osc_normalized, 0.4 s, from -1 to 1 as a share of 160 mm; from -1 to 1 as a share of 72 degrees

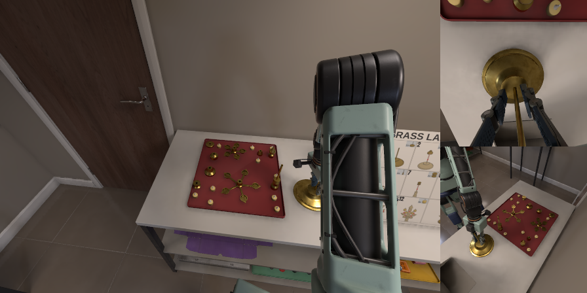R 549 -39 69, 13 -23 -97, 87 50 0, 32. Camera -5 166 728, 66 27 -70, 38 -93 0

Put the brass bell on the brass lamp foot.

[0.001, 0.000, 0.026, 0.001, -0.003, 0.002, 0.54]
